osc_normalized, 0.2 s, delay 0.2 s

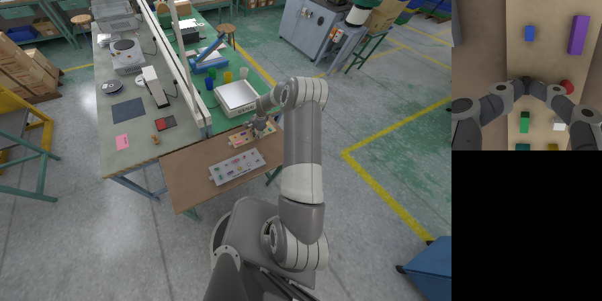R 653 199 36, 0 0 -100, 70 71 0, 4, tips 0 -15 175, 30 112 167, 0 12 178, -30 112 167. Base. Head 20 60. Camera 2 179 884, 47 17 -87, 34 -94 0

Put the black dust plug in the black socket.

[-0.167, -0.057, 0.086, 0.000, 0.000, 0.000, 1.00, 0.000, 0.000, 0.000, 0.000, -0.006, 0.005, 0.000, 0.000, 0.000, 0.000, -0.031, 0.016, 0.000, 0.000, 0.000, 0.000, 0.000]
